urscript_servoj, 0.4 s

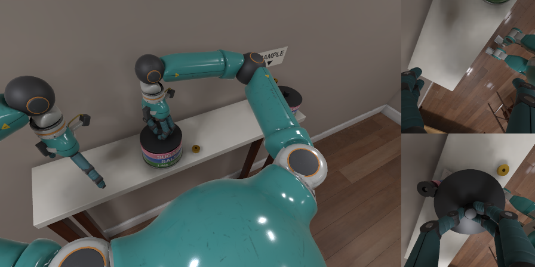R joints 124 46 -68 104 -75 98 57, 436 -17 110, 0 -1 -100, -86 -52 1, 10, tips 0 -13 145, 12 17 146, -12 12 146. L joints 117 87 -56 128 -62 102 -78, 374 227 150, 0 1 -100, -87 -50 0, 126, tips 0 88 137, 12 -87 138, -12 -87 138. Torso joints 371. Base. Camera -36 116 651, 56 -35 -75, -47 -88 6
servoj([2.1691, 0.7993, -1.1867, 1.8182, -1.3159, 1.7180, 0.9878]) # right
rq_move(235) # right
set_thumb([0.000, -0.013, 0.145]) # right
set_index([0.012, 0.017, 0.146]) # right
set_middle([-0.012, 0.012, 0.146]) # right
servoj([2.0402, 1.5205, -0.9855, 2.2270, -1.0893, 1.7795, -1.3560]) # left
rq_move(0) # left
set_thumb([0.000, 0.088, 0.137]) # left
set_index([0.012, -0.087, 0.138]) # left
set_middle([-0.012, -0.087, 0.138]) # left
set_torso([0.371])
set_base([0.000, 0.000, 0.0000])

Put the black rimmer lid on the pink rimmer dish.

servoj([2.1681, 0.7993, -1.1863, 1.8245, -1.3148, 1.7165, 0.9947]) # right
rq_move(255) # right
set_thumb([0.000, 0.007, 0.134]) # right
set_index([0.012, -0.003, 0.138]) # right
set_middle([-0.012, -0.003, 0.139]) # right
